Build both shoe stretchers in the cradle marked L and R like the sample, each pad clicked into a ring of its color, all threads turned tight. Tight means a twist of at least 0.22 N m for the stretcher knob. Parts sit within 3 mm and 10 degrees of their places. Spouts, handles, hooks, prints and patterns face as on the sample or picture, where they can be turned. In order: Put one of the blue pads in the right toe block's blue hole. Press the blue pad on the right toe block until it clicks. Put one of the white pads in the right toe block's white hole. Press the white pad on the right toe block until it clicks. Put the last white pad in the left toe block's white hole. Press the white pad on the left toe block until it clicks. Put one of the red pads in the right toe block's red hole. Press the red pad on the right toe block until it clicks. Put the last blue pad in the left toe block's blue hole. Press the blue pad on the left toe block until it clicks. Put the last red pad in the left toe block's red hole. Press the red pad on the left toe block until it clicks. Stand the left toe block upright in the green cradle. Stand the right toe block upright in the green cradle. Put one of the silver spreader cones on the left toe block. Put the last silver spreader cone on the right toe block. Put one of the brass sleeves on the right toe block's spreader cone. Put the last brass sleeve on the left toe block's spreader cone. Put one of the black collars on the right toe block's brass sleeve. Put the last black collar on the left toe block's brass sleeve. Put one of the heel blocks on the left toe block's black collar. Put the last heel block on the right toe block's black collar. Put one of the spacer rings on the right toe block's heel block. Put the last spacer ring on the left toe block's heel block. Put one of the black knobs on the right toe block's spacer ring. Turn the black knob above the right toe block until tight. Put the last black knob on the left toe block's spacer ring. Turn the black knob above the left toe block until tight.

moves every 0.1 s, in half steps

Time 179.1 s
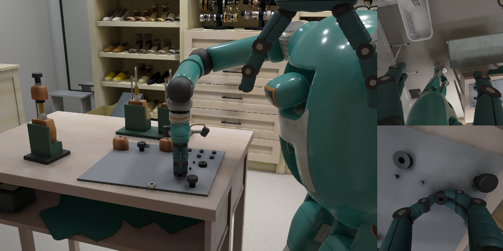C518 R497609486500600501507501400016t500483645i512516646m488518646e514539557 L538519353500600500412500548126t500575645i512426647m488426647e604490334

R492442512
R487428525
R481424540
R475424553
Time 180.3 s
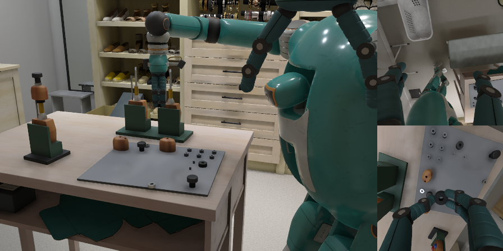C518 R480566520501600501507501400016t500483645i512516647m488518646e525513580 L538519353500600500412500548126t500575645i512426647m488426647e604490334

R459452580e523472523
R459454580e519476515
R459456582
R456458583
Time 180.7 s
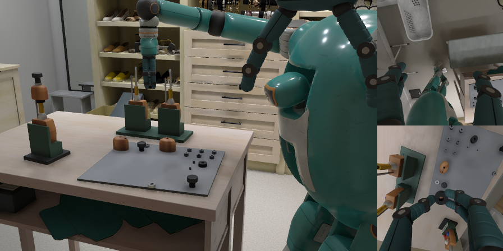C518 R470554541501600501507501400016t500483645i512516647m488518646e529507584 L539519353500600500412500548126t500575645i512426647m488426647e604490334

R456464583
R456464583
R458466586
R456470585
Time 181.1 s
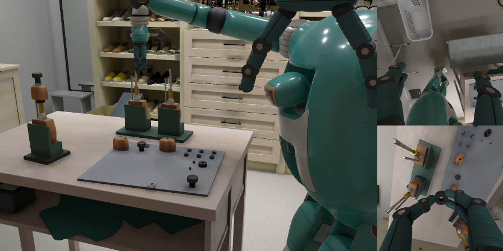C518 R461546560502600501507501400016t500483645i512516647m488518646e529505583 L538519353500600500412500548126t500575645i512426647m488426647e604490334

R455476587
R456480585
R457486582
R464494569
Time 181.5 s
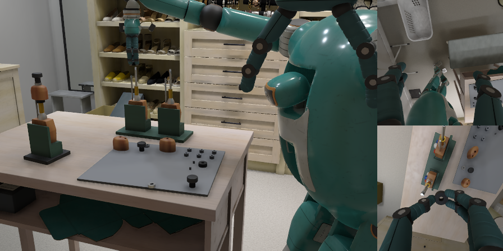C518 R453542577502600500507500400016t500483645i512516647m488518646e523503575 L538519353500600500412500548126t500575645i512426647m488426647e604490334

R473500553
R480504534
R489506518
R494504507
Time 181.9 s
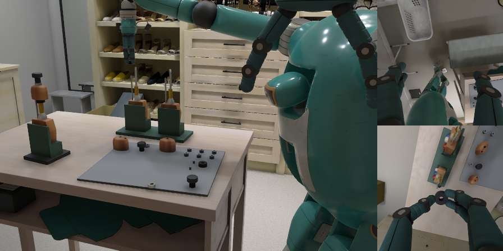C518 R449542587502600501507501400016t500483645i512516647m488518646e517501566 L538519353500600500412500548126t500575645i512426647m488426647e604490334

hold
R500502500
R500502500
hold
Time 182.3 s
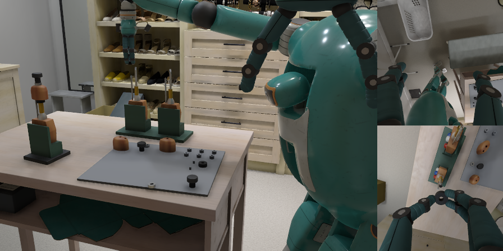C518 R449542588502600501507501400016t500483645i512516647m488518646e517501566 L538519353500600500412500548126t500575645i512426647m488426647e604490334

Rt500511496i500489496
hold
hold
R508500500499498502500
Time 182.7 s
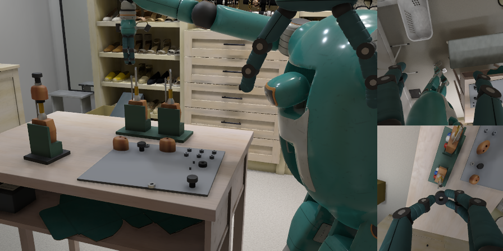C518 R448542588502600501507501400016t500483645i512516646m488517646e517501566 L538519353500600500412500548126t500575645i512426647m488426647e604490334

R516502500
R522506504
R520510501
R512512501
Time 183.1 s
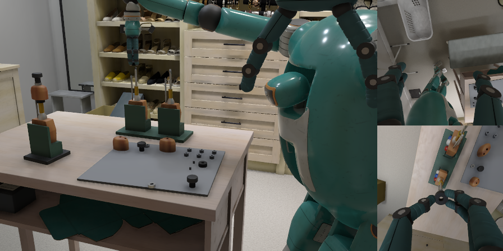C518 R452544588501600502508501400016t500483645i512516646m488517646e523503576 L539519353500600500412500548126t500575645i512426647m488426647e604490334

R504512499
R500512500
R500516500
R500528500e507506512
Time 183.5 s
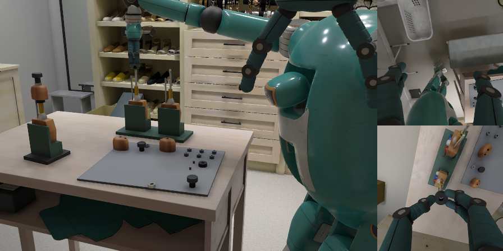C518 R453547588501600501508501400016t500483645i512516646m488517646e524505578 L538519353500600500412500548126t500575645i512426647m488426647e604490334

R500542500e508512515
R500552500
R500552500
R500550500
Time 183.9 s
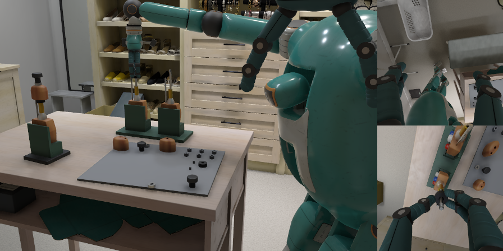C518 R453557588501600502508501400016t500483645i512516646m488517646e526509581 L538519353500600500412500548126t500575645i512426647m488426647e604490334

R498538499
R498526499
R500518500
hold
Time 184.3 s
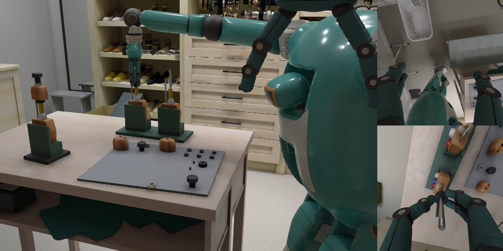C518 R453564588501600501508501400016t500483645i512516646m488517646e526512582 L538519353500600500412500548126t500575645i512426647m488426647e604490334

R500502500
hold
hold
R500500500500502500500t500506498i500494498m500495499
R500500500500504500500t500501500i500499500m500499500
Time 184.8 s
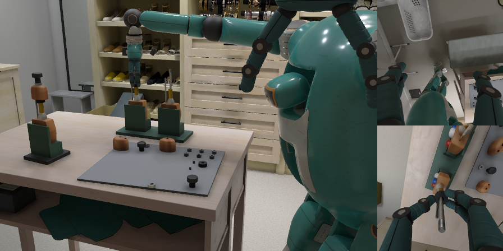C518 R453564588501600501507501400017t500483645i512516646m488517646e526512582 L538519353500600500412500548126t500575645i512426647m488426647e604490334

R500500500500504500500t500499500i500502500m500502500
Rt500498500i500503500m500503500
R500490500500498500500t500497500i500504500m500504500
R500474500500496500500t500493500i500507500m500506500
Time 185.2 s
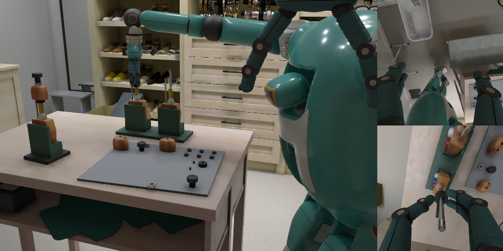C518 R453563588501600501506501400022t500480646i512519647m488520646e526512582 L538519353500600500412500548126t500575645i512426647m488426647e604490334

R500452500
R500434500i500504500m500502500
R500426500m500501500
R503428497
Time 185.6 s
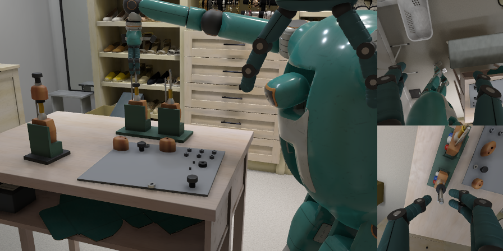C518 R453550588501600501507501400033t500474646i512525647m488524646e525506579 L538519353500600500412500548126t500575645i512426647m488426647e604490334

R510440486
R519458474
R535486456e532492534
R548512438
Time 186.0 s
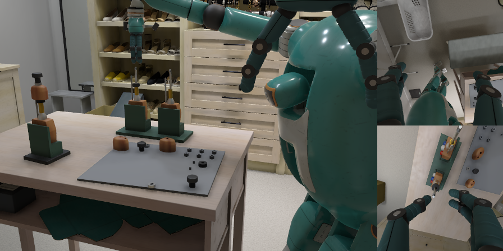C518 R457541582501600502507501400033t500474646i512525647m488525646e528502582 L538519353500600500412500548126t500575645i512426647m488426647e604490334

R554530430
R556544424
R554550424
R554554426
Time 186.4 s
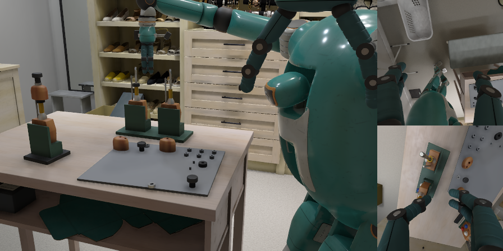C518 R468549566500600502507502400033t500474646i512525647m488525646e537505590 L538519353500600500412500548126t500575645i512426647m488426647e604490334

R555556428
R555556428e513506512
R553556429
R550556431
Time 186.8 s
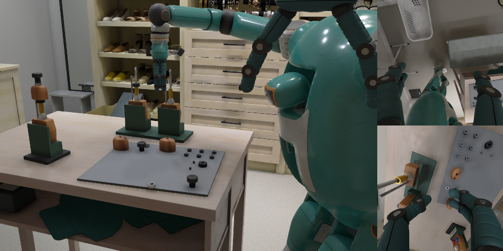C518 R480561550500600502507502400033t500474646i512525647m488525646e540507593 L538519353500600500412500548126t500575645i512426647m488426647e604490334

R550558431
R553560429
R552560431
R552560431
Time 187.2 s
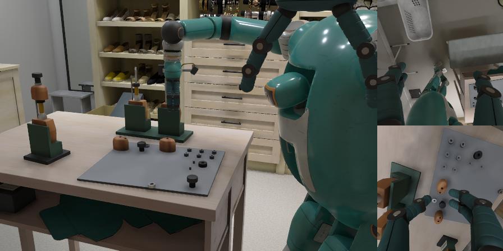C518 R491575534500600502507502400033t500474646i512525647m488525646e537513592 L538519353500600500412500548126t500575645i512426647m488426647e604490334

R550560431
R550558431
R552560431
R550558431e464540463
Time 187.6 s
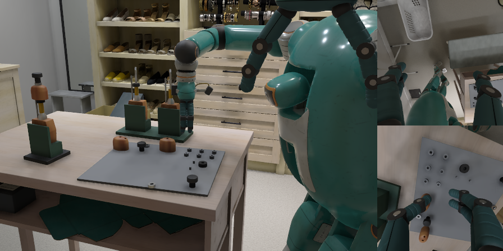C518 R502588518500600501507501400033t500474646i512525647m488525646e530522586 L538519353500600500412500548126t500575645i512426647m488426647e604490334

R549556435
R546552438
R537542450
R526530466
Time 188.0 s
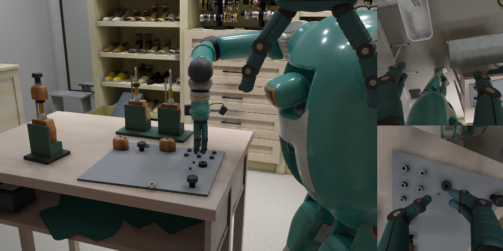C518 R511598505499600501508501400033t500474646i512525647m488525646e523531577 L538519353500600500412500548126t500575645i512426647m488426647e604490334

R515518481
R506508491
R503504497
R501502498
